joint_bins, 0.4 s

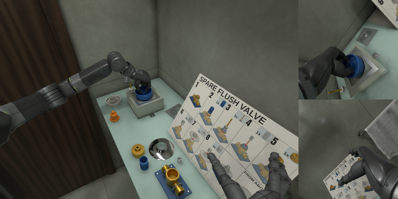R joints 18 30 -9 138 5 -53 113, 497 -181 304, 70 71 -2, 71 -70 11, 96, tips 15 -12 123, 21 106 124, 4 106 125, -13 107 122, -28 104 102. L joints 59 48 -37 77 56 -68 -9, 622 386 107, 7 16 -98, -94 34 -1, 6, tips 15 -32 124, 16 -62 125, 7 -45 62, -10 -42 56, -22 -41 51. Torso joints 264. Base. Camera 240 -248 636, 43 66 -62, 81 -59 -7

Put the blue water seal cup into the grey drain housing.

128 128 128 128 128 128 128 255 128 128 128 128 128 128 128 128 128 128 128 128 128 128 128 124 128 128 127 127 132 127 0 128 128 128 128 128 128 128 128 128 128 128 128 128 128 128 128 128 128 128
